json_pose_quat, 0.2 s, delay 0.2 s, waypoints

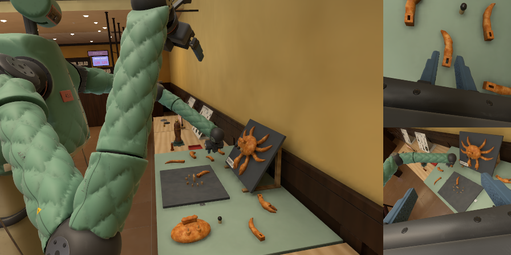R 586 -230 1520, 36 82 -45, 79 -52 -32, 110. L 790 476 936, -5 70 -71, 100 6 -1, 28. Camera 527 -973 1469, 9 97 -24, 99 -11 -6
{"right": {"position": [0.586, -0.230, 1.520], "rotation": [0.363, -0.787, -0.327, -0.378], "gripper": 0.110}, "left": {"position": [0.790, 0.476, 0.936], "rotation": [0.279, -0.635, -0.672, -0.259], "gripper": 0.028}}

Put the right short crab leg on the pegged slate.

{"right": {"rotation": [0.363, -0.786, -0.327, -0.379]}, "left": {"position": [0.791, 0.480, 0.936], "rotation": [0.278, -0.635, -0.672, -0.261]}}
